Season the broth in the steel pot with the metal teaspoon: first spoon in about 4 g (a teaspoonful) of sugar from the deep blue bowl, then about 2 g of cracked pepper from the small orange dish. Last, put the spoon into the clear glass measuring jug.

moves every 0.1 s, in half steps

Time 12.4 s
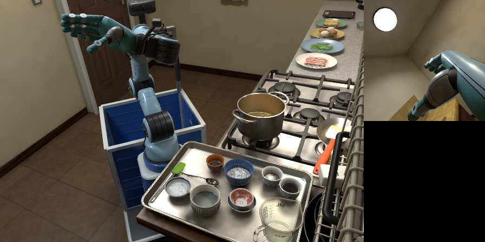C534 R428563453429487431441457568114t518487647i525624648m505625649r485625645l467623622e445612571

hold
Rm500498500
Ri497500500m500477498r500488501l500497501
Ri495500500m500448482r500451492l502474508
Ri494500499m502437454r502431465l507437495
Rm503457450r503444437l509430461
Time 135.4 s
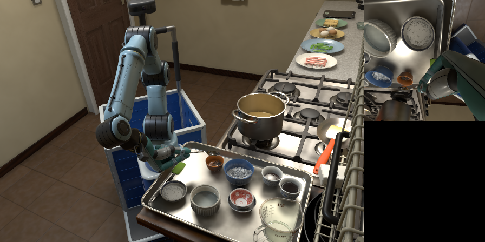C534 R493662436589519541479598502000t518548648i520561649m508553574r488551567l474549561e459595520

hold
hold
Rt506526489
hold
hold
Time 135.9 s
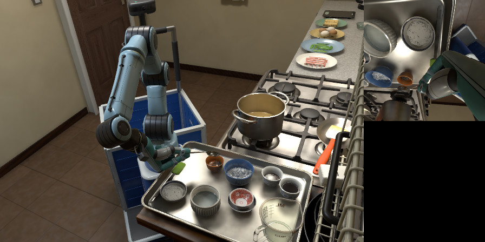C534 R493663436589519541479598502000t519547648i520561649m508553574r488551567l474549561e459595520

hold
hold
hold
hold
hold
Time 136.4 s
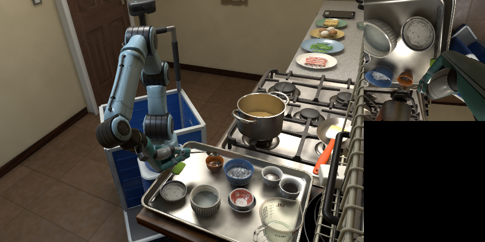C534 R493663436589519541479598502000t519547648i520561649m508553574r488551567l474549561e459595520

hold
hold
hold
hold
hold
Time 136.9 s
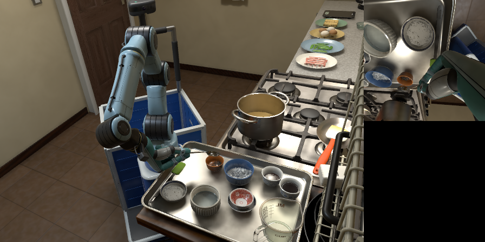C534 R493663436589519541479598502000t519547648i520561649m508553574r488551567l474549561e459595520

R503490503
R509478507
R521454515500498500500
R531434522499496503500
R538416530499494503500
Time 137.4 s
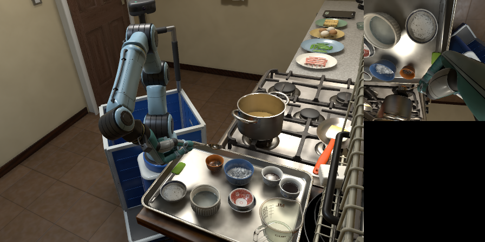C534 R496657438589519542478598502000t519547648i520561649m508553574r488551567l474549561e460594523

R544406534499494503500
R548400537501494502500
R550400538501494502500
R557408544502494504500
R566420551500494504500
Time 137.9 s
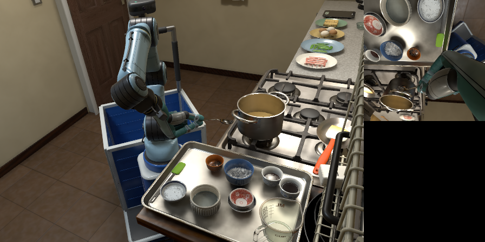C534 R507636446586522545475597501000t519547648i520561649m508553574r488551567l474549561e460591532

R578442559500494504500e496500543
R584462563500492504500
R589480565500492504500
R592490566498494505500
R592494566498494505500
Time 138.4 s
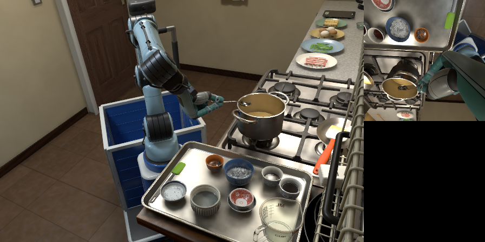C534 R525629459583526549471596498000t519547648i520561649m508553574r488551567l474549561e459591540

R586496562494492507500
R568494543485486506500
R546492522474480506500
R530492505466476506500
R520492496461476505500
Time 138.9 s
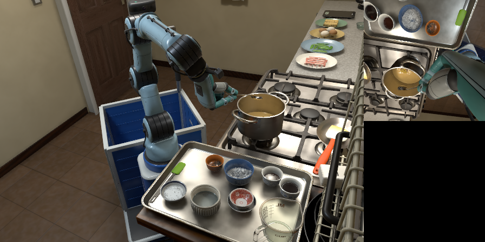C534 R536628466575538554467593481000t519547648i520561649m508553574r488551567l474549561e456590543

R517490495458474504500
R516490496458474504500
R516488498458474504500
R515490500459476506500
R515488500459476506500
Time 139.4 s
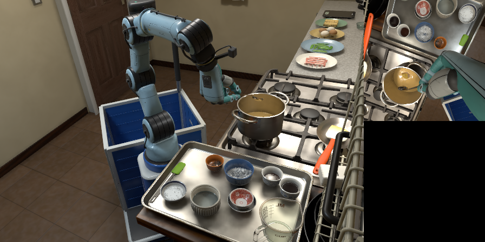C534 R539627465563556553471581450000t519547648i520561649m508553574r488551567l474549561e454590545

R516488502459476506500
R517488504458474504500
R518490506458474504500
R516490508458474504500
R517490510459476506500
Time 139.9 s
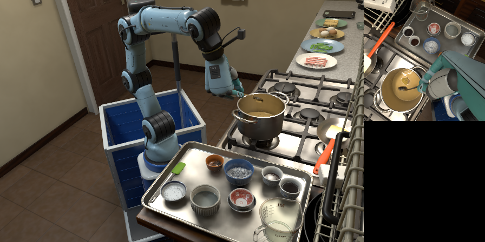C534 R542626466552573545480562424000t519547648i520561649m508553574r488551567l474549561e449591548

R517490510459476506500
R518490512461474505500
R517490515460474503500
R515492515458474504500
R514494518458474504500
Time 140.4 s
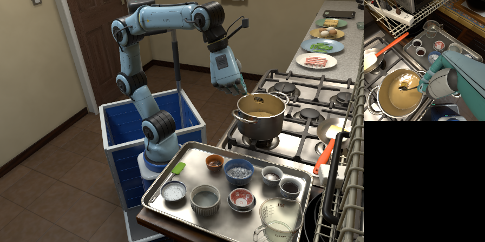C534 R545625468541586531494537407000t519547648i520561649m508553574r488551567l474549561e443593551

R514494518460476503500e458522509
R513496516465478504500
R510498513473484503500
R506498508484490502500
hold
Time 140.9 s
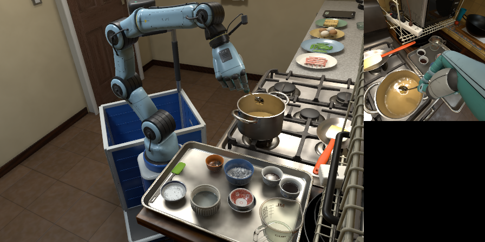C534 R546624470536592518506517402000t519547648i520561649m508553574r488551567l474549561e435596552

R501500502
hold
hold
hold
hold
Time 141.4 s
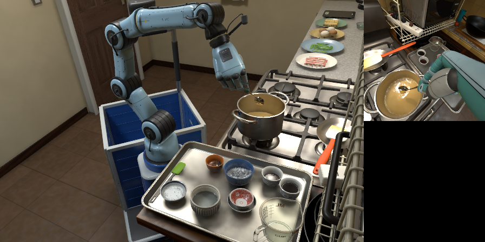C534 R546624470536592518506517402000t519547648i520561649m508553574r488551567l474549561e435596552

hold
hold
hold
hold
hold
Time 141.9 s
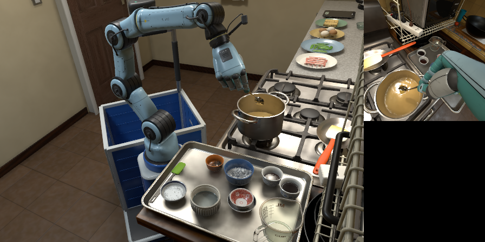C534 R546624470536592518506517402000t519547648i520561649m508553574r488551567l474549561e435596552

hold
hold
hold
hold
hold
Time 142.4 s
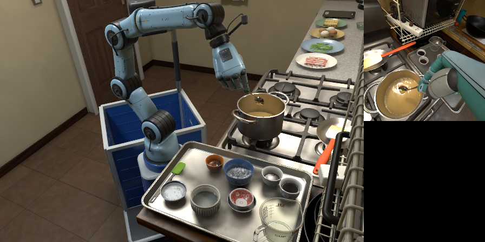C534 R546624470536592518506517402000t519547648i520561649m508553574r488551567l474549561e435596552

hold
hold
hold
hold
hold
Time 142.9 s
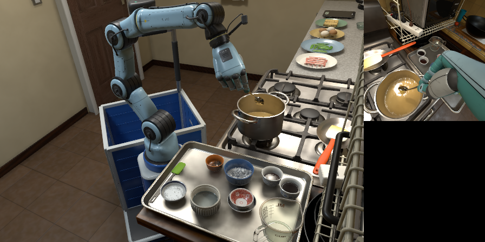C534 R546624470536592518506517402000t519547648i520561649m508553574r488551567l474549561e435596552

hold
R498494494503504501500
R495488487507510501500
R490476476516518502500
R484468467523526503500
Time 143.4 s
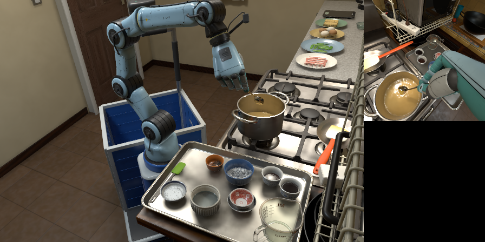C534 R546622468536591520499522402000t519547648i520561649m508553574r488551567l474549561e437595551

R482464462528534504500
R483470459530538505500
R484480461528540504500
R485492463527540502500
R486500465523542499500
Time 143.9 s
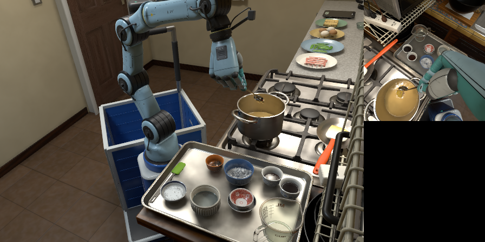C534 R542617460541587527474540412000t519547648i520561649m508553574r488551567l474549561e448591545

R486504467523542499500
R486504467523544499500
R487504469523544499500
R489504468523544499500
R490504472523542499500
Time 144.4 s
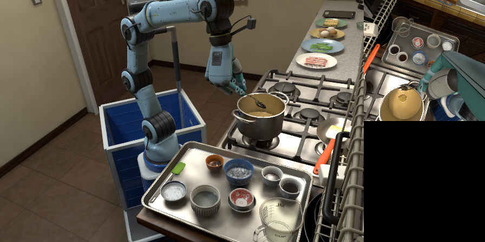C534 R540618454551582527450554432000t519547648i520561649m508553574r488551567l474549561e454589540

R492504471523542499500
R492502471523542499500
R493502468523544499500
R493502466523544499500
R494504459523542499500
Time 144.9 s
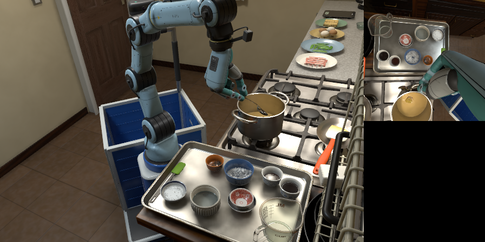C534 R539618447560577523433563460000t519547648i520561649m508553574r488551567l474549561e460588534

R493508447523542499500
R491514426522540500500
R486520404522540500500
R486524387520536501500
R485528379520534501500
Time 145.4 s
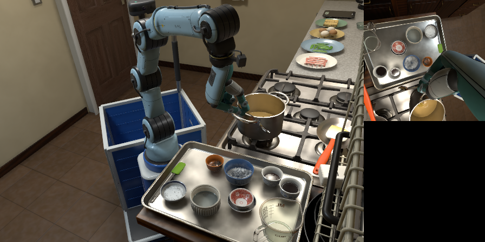C534 R537621429565574517427567491000t519547648i520561649m508553574r488551567l474549561e469588520

R485528374520534501500
R484528372520534501500
R486530372520534501500
R486528372518534501500
R489528373518534501500
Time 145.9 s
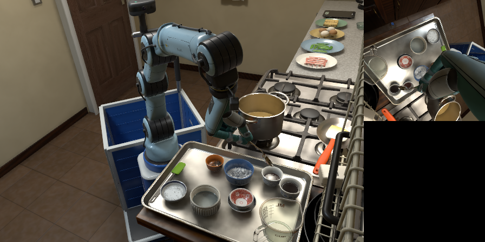C534 R534627403568573512427566518000t519547648i520561649m508553574r488551567l474549561e477593495

R490528376518532501500
R499528399514524503500
R508526425510516504500
R515522446507510506500
R518520456505506507500e525522444
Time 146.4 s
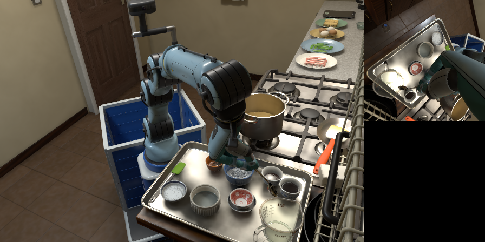C534 R535632385567574508428561534000t519547648i520561649m508553574r488551567l474549561e483603472

R521528457506504508500e527514450
R526542459504502509500e528516452
R528560463504502509500e527518461
R524570475502500506500e518510480
R516574487
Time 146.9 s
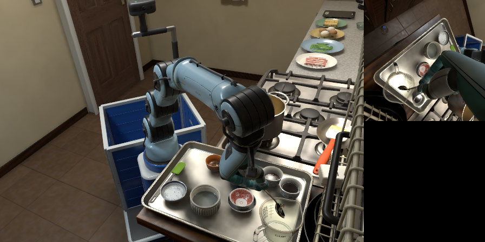C534 R540643378563577510425556537000t519547648i520561649m508553574r488551567l474549561e488606463

R508570494
R506562498
R502552499499500498500
R500540500498500496500
R498532501496500495500
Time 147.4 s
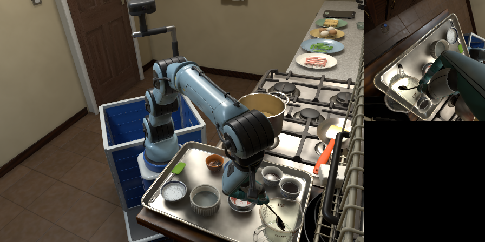C534 R541654377564577510426557536000t519547648i520561649m508553574r488551567l474549561e488605464

R498526501
hold
R500506500499500498500
hold
R500500500
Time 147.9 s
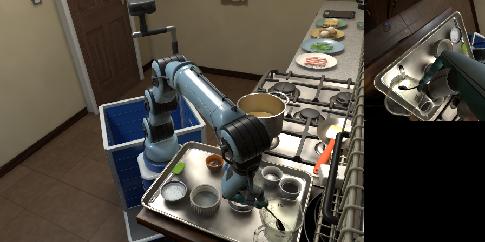C534 R541657377565576509427558536000t519547648i520561649m508553574r488551567l474549561e487604466

hold
hold
hold
hold
hold
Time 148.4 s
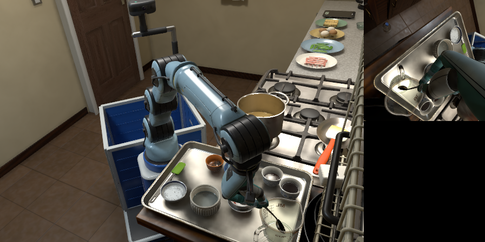C534 R541657377565576509427558536000t519547648i520561649m508553574r488551567l474549561e487604466

hold
hold
hold
hold
hold
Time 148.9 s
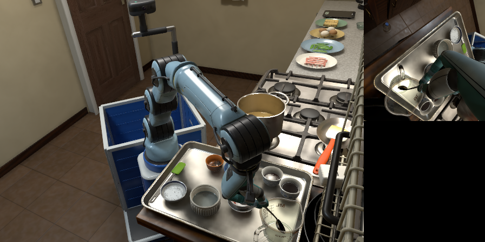C534 R541657377565576509427558536000t519547648i520561649m508553574r488551567l474549561e487604466

hold
hold
hold
hold
Rt502513495i502485494
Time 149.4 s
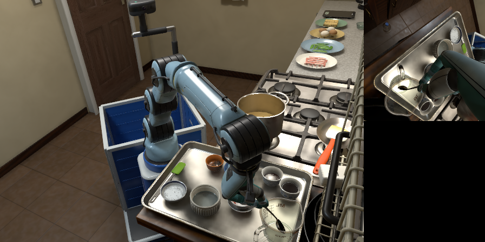C534 R541657377565576509427558536000t519547648i520561649m508553574r488551567l474549561e487604466

Rt501500500i500501500
Rt501500500
Rt501500500
Ri500499500
Rt500499500i500501500
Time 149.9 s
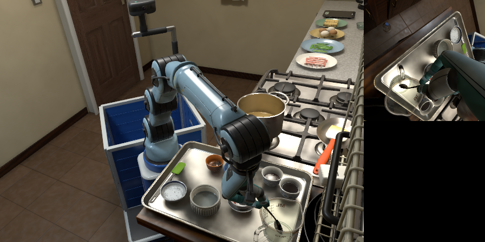C534 R541657377565576509427558536000t519545648i520564650m508553574r488551567l474549561e487604466

Rt500495500i500504500m500500501r500500501
Rt499491499i498513500m500499506r500500504l501497503
Rt499489499i497517498m500498509r500497507l501498506
Rt499495500i498509498m500498509r500499504
Rt500500501i500502499m499500506r501497505l500500503
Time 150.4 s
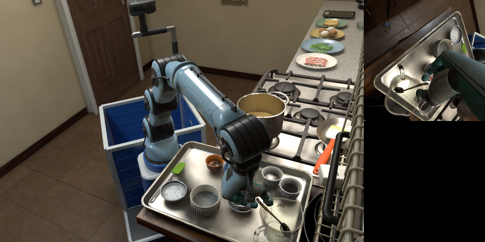C534 R541657377565576509427558536011t518535648i518576649m508551584r488549573l474547566e487604466

Rt500503501i500498501r501498504l500500502
Rt500503500m500500503r500498504l500500502
Rm500500502l501500502
Rm500500502r500501502l501500502
Rl500500502
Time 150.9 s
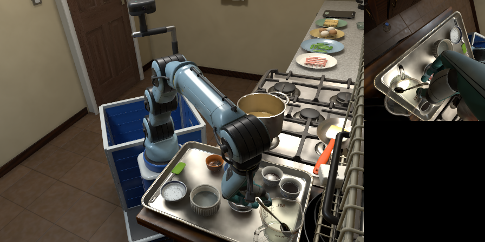C534 R541657377565576509427558536007t518538648i518574650m507552588r488548578l475547569e487604466

Rl500500502
hold
hold
hold
hold
